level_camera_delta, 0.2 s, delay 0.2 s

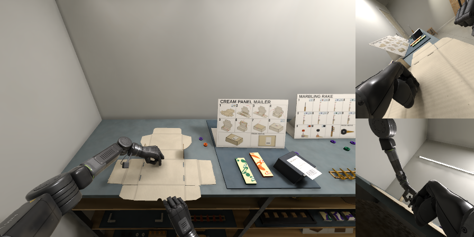R -51 622 269, -50 39 77, -22 -92 33, 0, tips 21 44 80, 17 48 125, 6 43 74, -10 40 66, -22 39 60. L -102 636 474, 34 94 5, -93 35 -11, 0, tips 21 -44 80, 18 -48 124, 6 -44 74, -10 -40 66, -22 -39 60. Base. Head 0 35. Camera 651, 0 57 82, 100 0 0

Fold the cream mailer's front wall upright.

R496535509504498503500t500500500i500500500m500500500r500500500l500500500 L496514496499500502500t500500500i501509496m500500500r500500500l500500500 B500500500
